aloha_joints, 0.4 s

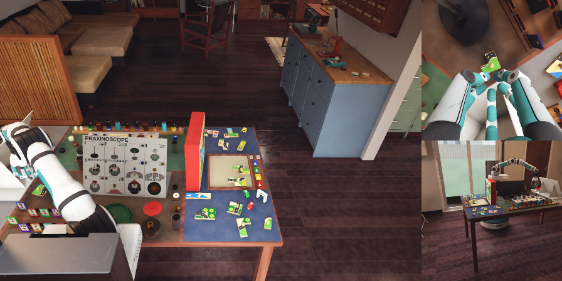R joints -46 61 55 0 64 -42, 558 508 901, 0 0 -100, 5 100 0, 23, tips 0 -20 147, 19 -6 147, 12 15 146, -11 15 146, -18 -6 146. Torso joints 689. Base. Camera -454 -320 1880, 80 -3 -60, -2 -100 2
[-0.794, 1.062, 0.956, 0.000, 1.124, -0.727, 0.14, 0.000, -0.020, 0.147, 0.019, -0.006, 0.147, 0.012, 0.015, 0.146, -0.011, 0.015, 0.146, -0.018, -0.006, 0.146, 0.689, 0.000, 0.000, 0.000]

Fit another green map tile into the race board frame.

[-0.794, 1.150, 0.941, 0.003, 1.046, -0.725, 0.14, 0.000, -0.020, 0.147, 0.019, -0.006, 0.147, 0.012, 0.016, 0.146, -0.011, 0.016, 0.146, -0.018, -0.006, 0.146, 0.689, 0.000, 0.000, 0.000]
